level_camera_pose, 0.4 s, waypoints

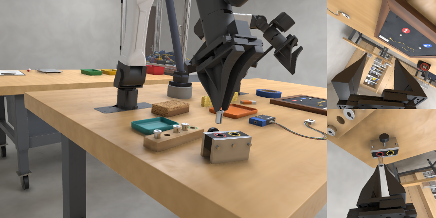R 109 94 452, 24 87 -44, 88 0 48, 15. L 512 52 1042, 46 59 -66, 64 30 71, 75. Camera 192, 2 23 97, 100 -7 0
R527523363524587456588500548015 L628513511546559434564530571075

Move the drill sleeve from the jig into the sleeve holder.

R522524383527587458584500554005
